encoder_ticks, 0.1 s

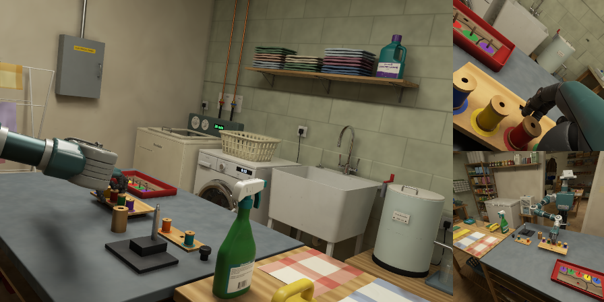R joints 76 20 -92 96 20 -77 88, 634 52 57, 32 -1 -95, 95 -3 32, 52, tips 15 13 124, 24 80 125, 7 80 126, -10 40 66, -21 40 59. Torso joints 679. Base. Camera -59 -1075 454, 73 67 -15, 68 -72 15
2917,2276,1002,3140,2279,1166,3046,52,15,13,124,24,80,125,7,80,126,-10,40,66,-21,40,59,679,0,0,2048

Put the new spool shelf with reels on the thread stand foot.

2912,2276,996,3144,2256,1164,3058,52,15,13,124,24,80,125,7,80,126,-10,40,65,-21,40,59,679,0,0,2048
